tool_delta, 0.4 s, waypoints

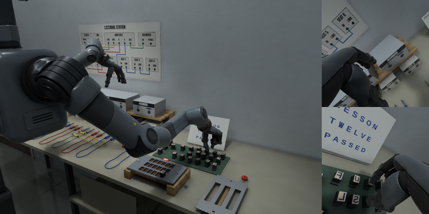R 233 538 1002, 2 100 -2, 83 -1 56, 14, tips 17 25 124, 25 67 125, 6 44 75, -13 40 67. L -248 261 1218, 0 100 0, -61 0 -79, 96, tips 17 13 122, 29 -106 123, 6 -107 125, -18 -107 121. Base. Camera 607, 0 31 95, 100 1 0

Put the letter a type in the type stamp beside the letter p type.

R504527507501503497499t500500500i500500500m500500500r500500500 L500500500500500500500 B500500500
